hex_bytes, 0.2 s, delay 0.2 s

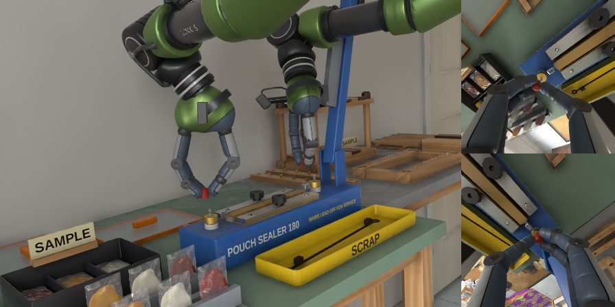R 128 170 888, 1 99 10, -10 -10 99, 5, tips 0 -13 145, 12 10 147, -12 9 147. L -53 170 723, -8 100 1, 100 8 -3, 5, tips 0 12 145, 12 -10 147, -12 -11 146. Base. Camera 292, -1 17 99, 100 9 0

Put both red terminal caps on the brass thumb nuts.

7FE7FE8027FC8047F5FFF8008008008008008008008008008007F9807800800800FFF800800800800800800800800800800800800
